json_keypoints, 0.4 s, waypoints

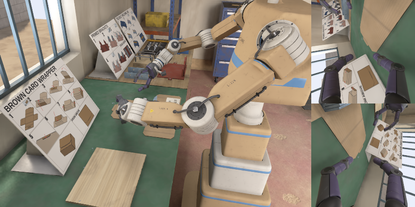R 545 -114 83, 47 78 -41, 23 35 91, 50, tips 0 -33 146, 0 34 146. L 571 120 82, 49 -76 -44, -24 37 -90, 49, tips 0 33 146, 0 -33 147. Base. Camera 259 987 664, 15 -84 -52, -98 -19 2
{"right": {"points": [488.9, -207.3, 132.8, 537.3, -126.0, 51.1, 553.3, -101.6, 115.2], "thumb": [0.0, -33.5, 145.8], "index": [0.0, 33.6, 146.4]}, "left": {"points": [513.2, 211.1, 134.4, 563.2, 132.9, 50.8, 579.7, 107.6, 113.1], "thumb": [0.0, 33.2, 146.2], "index": [0.0, -32.7, 146.5]}, "base": [0.0, 0.0, 0.000]}

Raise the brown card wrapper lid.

{"right": {"points": [513.3, -202.9, 135.2, 564.3, -125.5, 51.3, 580.7, -99.6, 114.7], "index": [0.0, 33.5, 146.4]}, "left": {"points": [513.2, 211.3, 134.3, 563.1, 133.2, 50.6, 579.7, 107.7, 113.3], "thumb": [0.0, 33.2, 146.4], "index": [0.0, -33.0, 146.6]}}
